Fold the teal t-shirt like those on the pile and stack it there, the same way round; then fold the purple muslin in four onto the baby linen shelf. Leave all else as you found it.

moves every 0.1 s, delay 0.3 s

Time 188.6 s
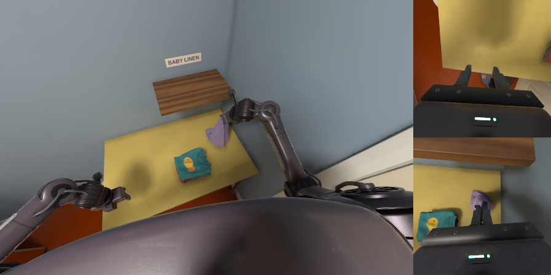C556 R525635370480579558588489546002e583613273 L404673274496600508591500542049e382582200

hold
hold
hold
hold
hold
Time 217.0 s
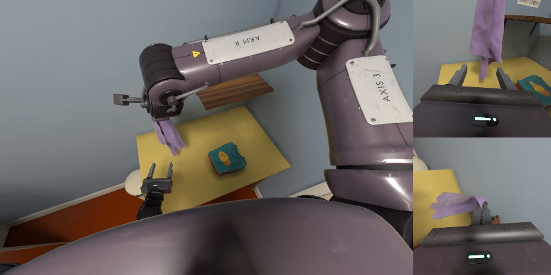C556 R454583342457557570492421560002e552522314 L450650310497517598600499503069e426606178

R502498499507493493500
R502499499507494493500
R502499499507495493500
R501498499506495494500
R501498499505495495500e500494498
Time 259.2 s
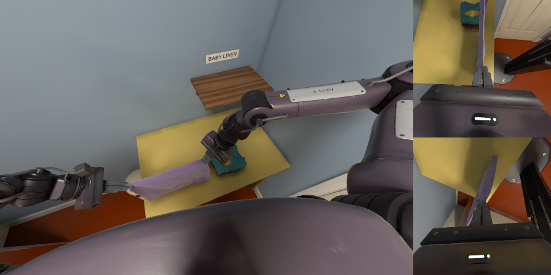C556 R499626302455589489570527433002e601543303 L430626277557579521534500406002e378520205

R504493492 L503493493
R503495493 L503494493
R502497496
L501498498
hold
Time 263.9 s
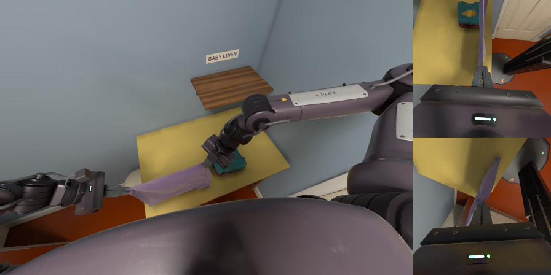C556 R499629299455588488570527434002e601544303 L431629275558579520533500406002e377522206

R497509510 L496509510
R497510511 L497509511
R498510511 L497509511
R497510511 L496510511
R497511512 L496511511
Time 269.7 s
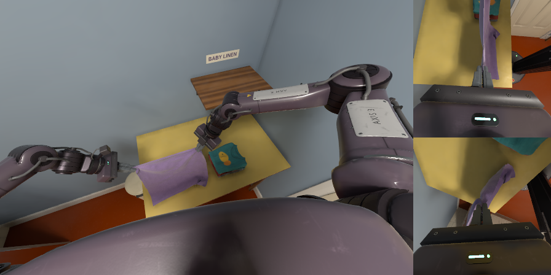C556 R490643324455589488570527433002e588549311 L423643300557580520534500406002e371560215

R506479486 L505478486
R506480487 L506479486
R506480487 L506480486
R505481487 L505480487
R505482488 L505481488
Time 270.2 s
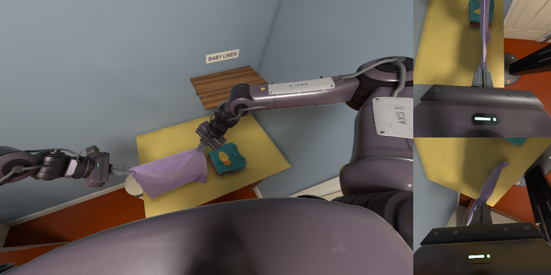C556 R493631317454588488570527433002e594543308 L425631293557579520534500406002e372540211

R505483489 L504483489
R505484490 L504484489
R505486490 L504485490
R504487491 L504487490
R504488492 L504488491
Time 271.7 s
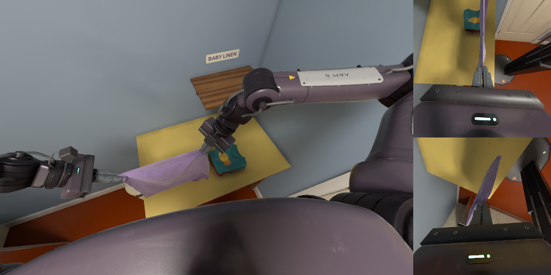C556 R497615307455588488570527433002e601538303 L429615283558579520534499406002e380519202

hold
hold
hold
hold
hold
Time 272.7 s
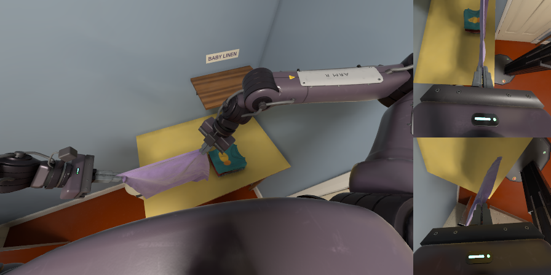C557 R497615306455588487570526433002e602538300 L429615282558579520534499406002e381519198

B450491500
B459493500
B472496500
B489498500
hold
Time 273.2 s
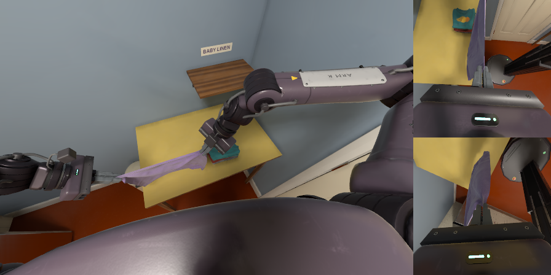C556 R496614307454588489570528434002e600538304 L428614283558579521534500406002e379520202

hold
L500500500
hold
hold
hold
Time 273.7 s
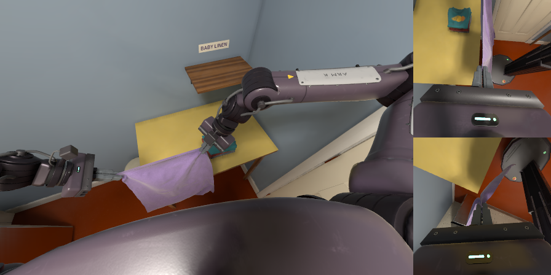C556 R497615307455588487570526433002e601538303 L429615284558579520534499406002e379520202

hold
R500501503500500500500
hold
hold
hold
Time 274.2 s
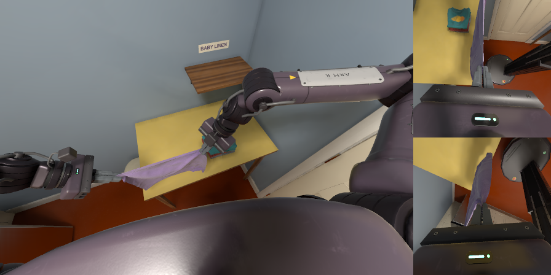C556 R496614307454588488570527433002e600538304 L428614283558579521534500406002e379519203

R502498496
hold
hold
hold
hold
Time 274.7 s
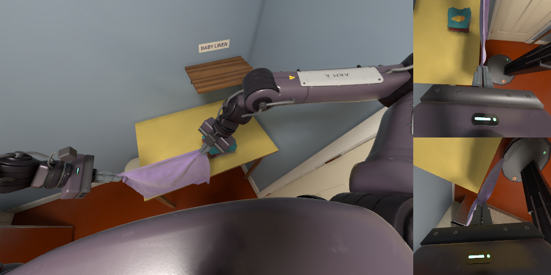C556 R496615307454588488570527434002e601538303 L429614283558579520534499406002e380519202

hold
hold
hold
hold
hold
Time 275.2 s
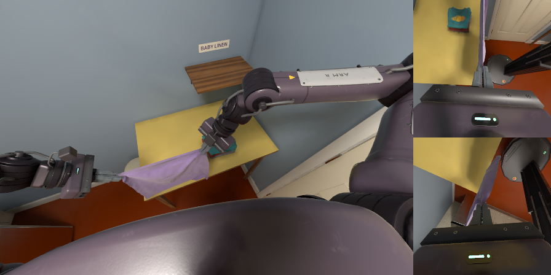C556 R496615307454588488570527433002e601538303 L429615283558579520534499406002e380520202

hold
hold
hold
hold
hold
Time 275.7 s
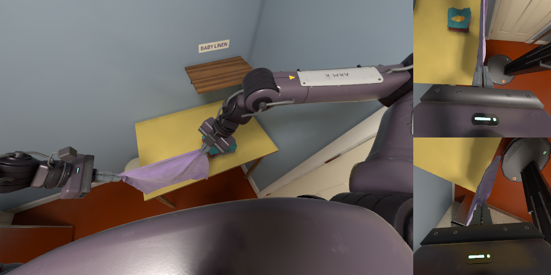C556 R496615307454588488570527433002e601538303 L429615283558579520534499406002e379519202

hold
hold
hold
hold
hold
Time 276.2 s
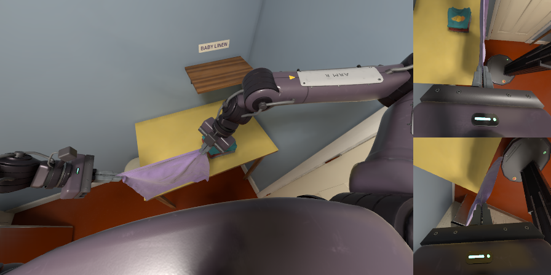C556 R496615307454588488570527434002e601538303 L429615283558579520534499406002e379519202

hold
hold
R502504497 L502504496
R503509494 L503508493
R503511493 L503511493
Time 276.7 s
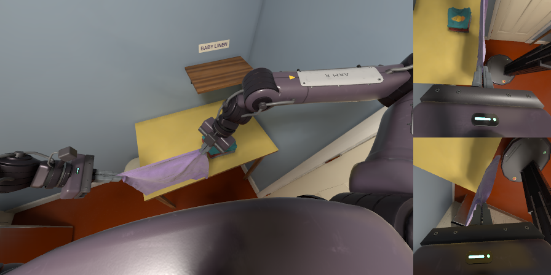C556 R496615307454588488570527433002e601538303 L429615283558579520534499406002e379519202

R502512493 L502512493
R502514493 L502514493
R502515495 L502515495
R502517497 L501517497
R501518499 L501518498
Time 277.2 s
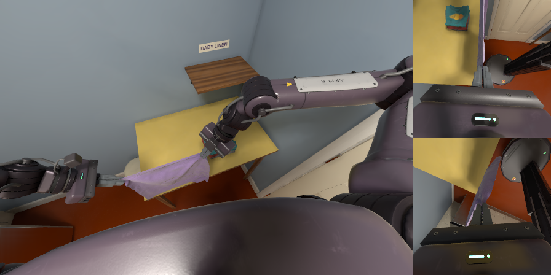C556 R497619304454588488570527433002e601540303 L429619281558579520534499406002e379520203

R501520500 L501520500
R500520501 L500520501
R500517502 L499516502
R500512504 L499512503
R499508506 L499508505
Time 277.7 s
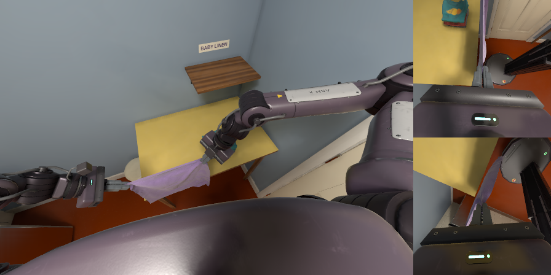C556 R497630304455588488570527433002e600545305 L430630280558579520534499406002e375527206

R499505508 L498504507
R498503510 L497503510
R496503512 L496502512
R496502513 L496502513
R496501513e492495506 L496501513
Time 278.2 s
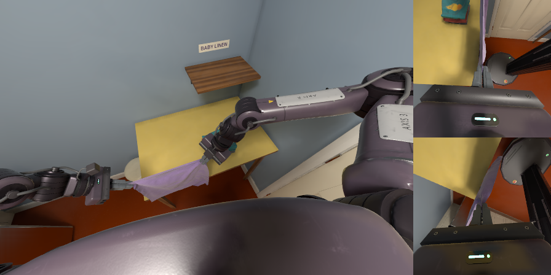C556 R496636307454588488570527433002e597548307 L428636283558579520534499406002e372536209

R497500513e491495505 L496500512
R497499511e493499504 L497499510
R500499505 L499498506
R501499501
hold
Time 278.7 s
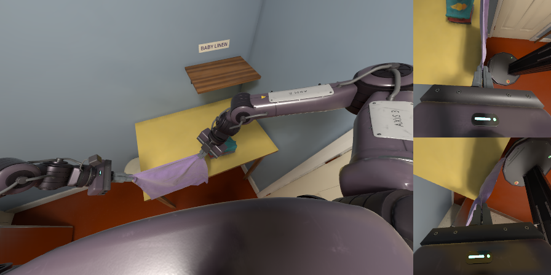C556 R493637315454588488570527434002e593547309 L426638291558579520534499406002e371545211

hold
hold
hold
hold
hold
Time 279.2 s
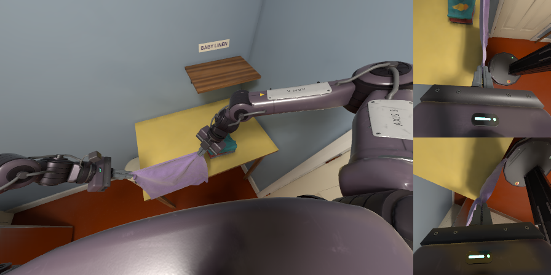C556 R493637316454588488570527433002e593547309 L425637292558579520534499406002e371545212

hold
hold
hold
R500500503 L500500502
R499500507 L499500506
R498501509 L498500509
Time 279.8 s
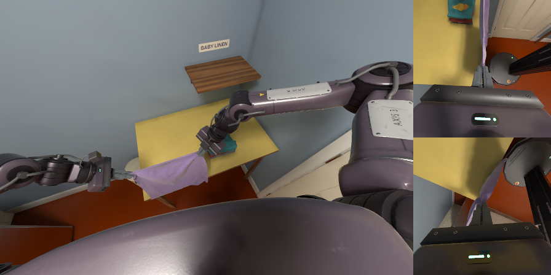C556 R493637316454588488570527433002e593547309 L425637292558579520534499406002e371545212

R498501510 L497501510
R498501510 L497501510
R497501511 L497501510501501501500
R497502512 L497502511
R497502512 L497502512
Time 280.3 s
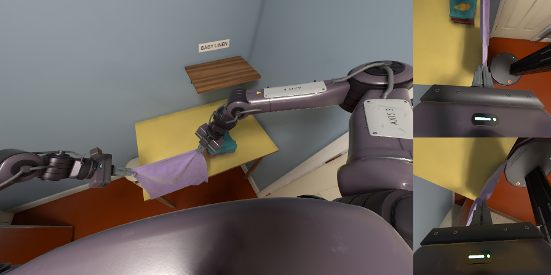C556 R491637320454588488570527433002e591547310 L424637296558579520534499406002e371551213

R497503512 L496502513
R497503513 L496503513
R497504514 L496504513
R496504514 L496504513
R496505515500501499500 L496504514
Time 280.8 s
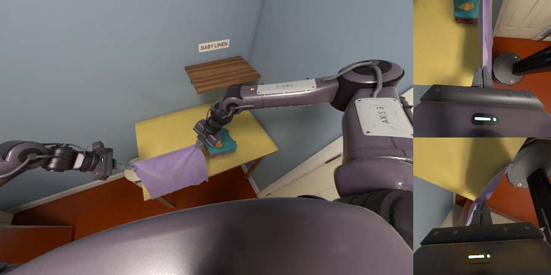C556 R489639327454588488570527434002e586548312 L421639304558579520533500406002e372563218

R496505515 L496505514500500501500
R496506515500502499500 L495506514500500502500
R496507514500502499500 L495507514500500502500
R497508514500502499500 L496508514500500502500
R497509515500502499500 L496508514499500502500
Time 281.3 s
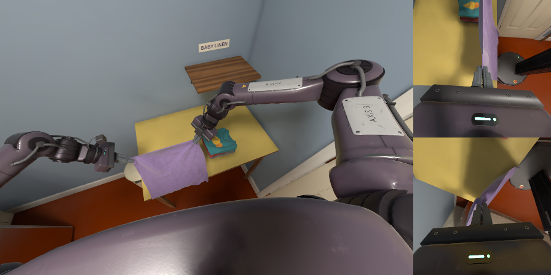C556 R486642335455589488570526433002e580549314 L418642311558579520533500406002e373570224

R496510515499502499500 L496509514499500502500
R496510514499503499500 L496509515500500502500
R496510514500503499500 L496510514500500503500
R496510514500502499500 L496510513e507503521
R497510513499502499500 L496510513499499502500e506499521
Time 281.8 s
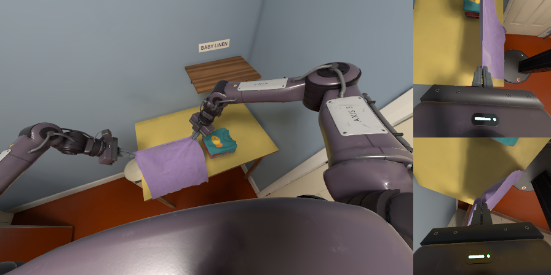C556 R483647344457589488567523430002e573552316 L415647320555581519533500405002e376577233

R497510513499503499500 L496510513
R497511512499504499500 L496510512500500502500
R497510512499504499500 L497510512500500502500
R497510511499504499500 L497510511500500502500
R498510511499504499500 L497510511500500502500
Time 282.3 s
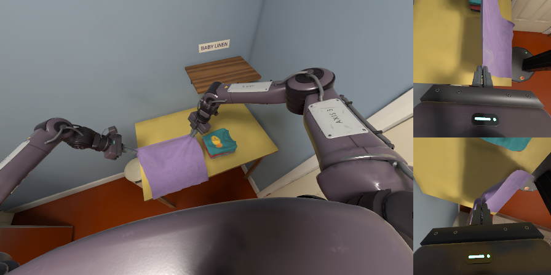C556 R480654352458590489564520426002e562557318 L412654328552583518533500406002e380580244

R498510510499504500500 L497509510499500502500
R498510510499503500500 L498509509
R498510509499503499500 L498509508500500502500
R498508508499503499500 L498509508
R499508507499503499500 L498508507500500502500
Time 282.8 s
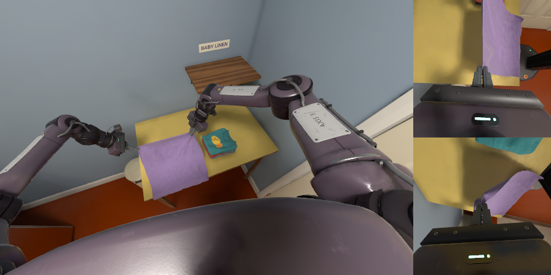C556 R478660358459590489559518421002e555561317 L410660335550585518533500406002e384581251

R499508506500503500500 L498507507
R500508506500503500500 L498506506
R501507505 L500505504500500501500
R500502502 L500503502
hold
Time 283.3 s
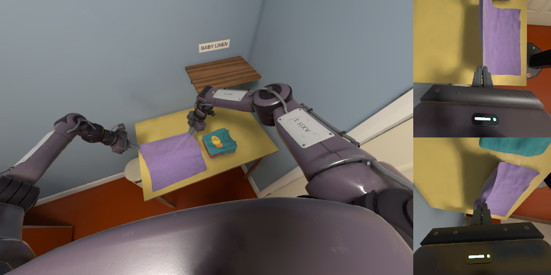C556 R476665364459591489555515418002e546565315 L408665340548586517533501406002e389582258

hold
hold
R503499498
hold
L503499498
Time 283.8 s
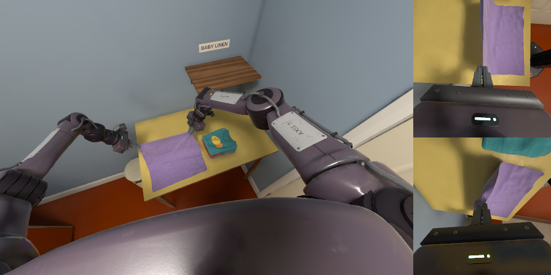C557 R475667365459591490554515417002e543567314 L408667341547587517533501406002e390582261

hold
hold
L502498498
hold
hold
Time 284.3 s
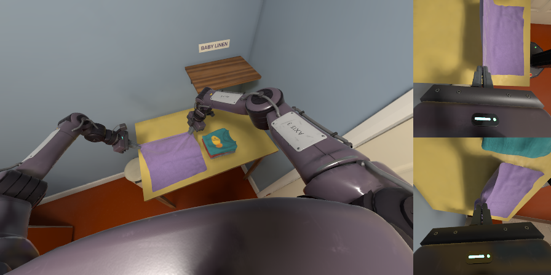C556 R475667365459591490554515417002e542567314 L408667341547587517533501406002e390582260

hold
R503501496 L502501496499500501500
R503503494500499499500 L503503494
R504505493 L503504493
R503505493501499500500 L502505493500499501500
R504505492501499500500 L503506493499499502500
R505505492501498500500 L504506492499500502500
R505506492501498500500 L505506491499500502500
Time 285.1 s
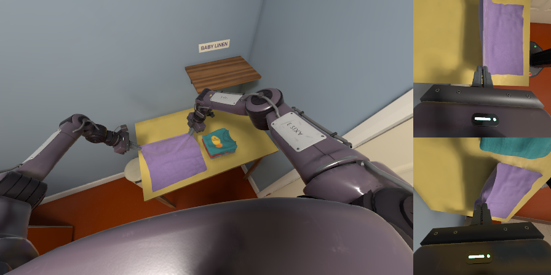C556 R476670364460591489555514418002e543568314 L408669340546587516533500406002e390583259

R505507490501498500500 L504506491499500502500
R505507489501498500500 L504507490499500502500
R505507489501498500500 L504508488499500502500
R506508488501498500500 L504507488500500502500
R506508487501497500500 L505508487500500502500
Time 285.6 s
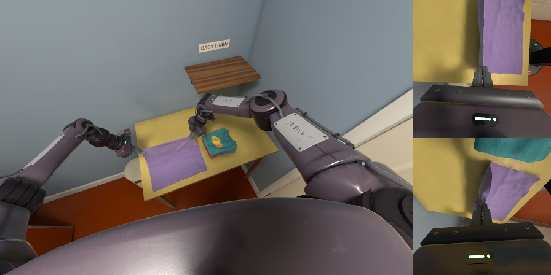C556 R477674360460591489558516420002e547569315 L410673336543589515533500406002e389585256

R506508486501497500500 L506508485499500503500
R507508485502497500500 L506508484499500503500
R507508483502497500500 L507507484499500503500
R508508483501497500500 L507508483499500503500
R508508482501496500500 L507508482499500503500
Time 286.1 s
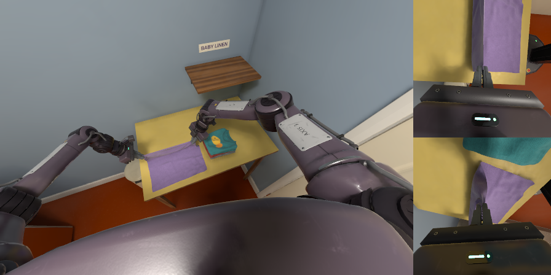C556 R480678354461592489562517424002e552571315 L412678329539591514534500406002e387587250

R508508482502496500500 L507509482499500503500
R507509482502497500500 L506509483499500503500
R507510483502496500500 L507510482499500503500
R507511484502495499500 L507510483499500503500
R508511484502495499500 L506511484499500503500
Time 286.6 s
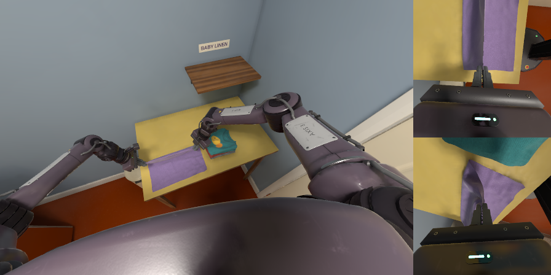C556 R483683346462592490567520428002e557571315 L415683321534593512534500406002e385588245

R507511484502495500500 L506511484499500503500
R507511484502495500500 L506511484499500503500
R507511485502495499500 L506511484499500502500
R506511486503495499500 L506511486499500502500
R505511486502495500500 L506511486499500503500
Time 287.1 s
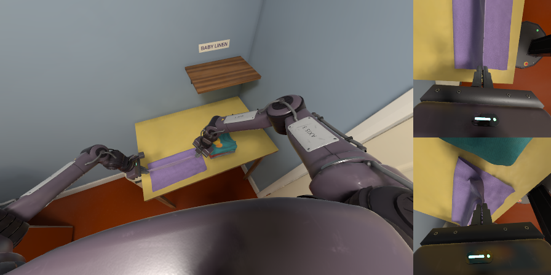C556 R487690336464593490573522436002e560574314 L418690312528595510534500406002e385590239

R506510486502496500500 L506511487500500503500
R506509488502497500500 L505510488500501502500
R506510489501498500500 L505510488499501502500
R505510489501498499500 L505509489499500502500
R504509490501498499500 L504509490
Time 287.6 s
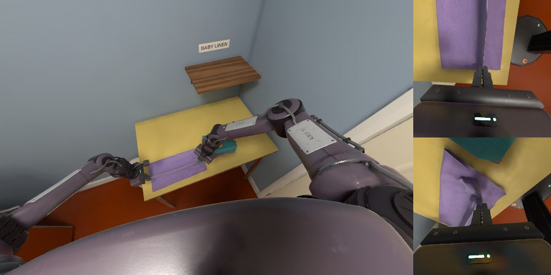C556 R489696329466593491579523443002e561576313 L421697305524597508534500406002e385592237

R503508491 L504508491500500502500
R504508491501499500500 L503508491
R504507491501498500500 L503507492500500501500
R504506493 L503506492499500501500
R502503496 L503503495
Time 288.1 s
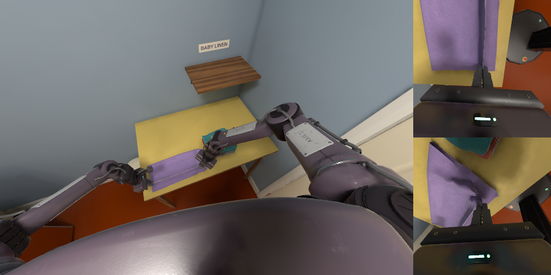C556 R491701325467594491581523446002e561579312 L423702300521597507534500406002e386593235

hold
hold
hold
hold
L501499500
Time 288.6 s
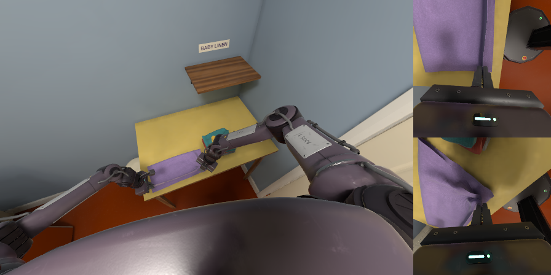C556 R492704322467594491582524447002e561580312 L423705297520598506534499406002e387594235

L500499500
L500499500
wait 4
R502499499500500500518
L502499498
hold
R502500500 L501499498
hold
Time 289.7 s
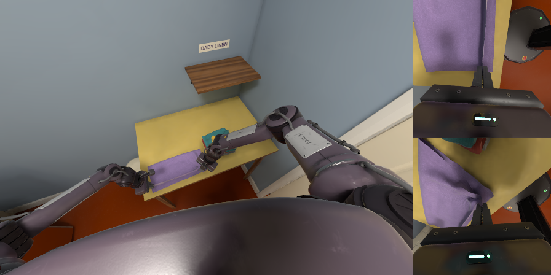C556 R492704322467594491582523447003e561580312 L423705297520598506533499406002e387594235

R502499499 L501499498
R503499500
R504499501 L501499498
R506499501
R508499501
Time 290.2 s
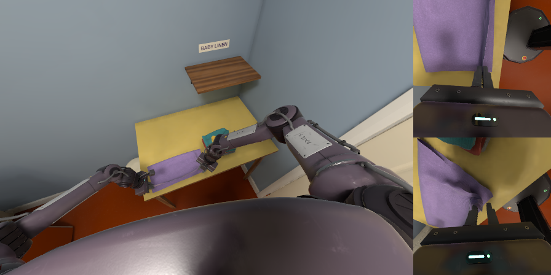C556 R493704322467594491582523447020e561580312 L423705297520598506534499406002e387594235

R510500502 L501499498
R512500503 L501499498500500501510
R513499503 L501500498500500501508
R513499503 L501499497500500500540
R513500504 L501499496500500500540
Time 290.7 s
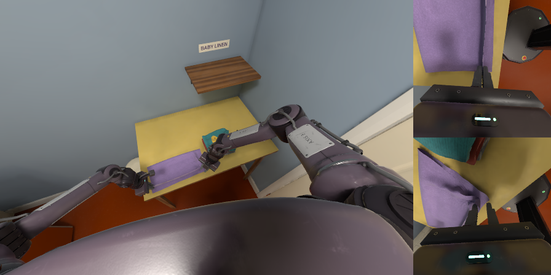C556 R496704323467594491582523447020e563580312 L424705296520598506534499406002e386594234

R513500503 L501498497501500500533
R512500503 L501498496
R511499502500500500503e501496501 L501498495500500500500
R509498501500501500500 L502498495
R507496501500502499507 L502497495
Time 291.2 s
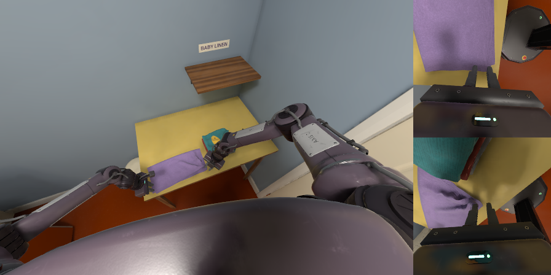C556 R504704326467594491582524447020e568578312 L423704295519598507534500406036e386593233

R506492500499503499500 L501497496
R505489499499503499504 L500496497500499500500
R505487499499504499500 L499494498499495501500
R504486499499505499503 L499492499498492501500
R503485499499507498500 L499489499498492501500
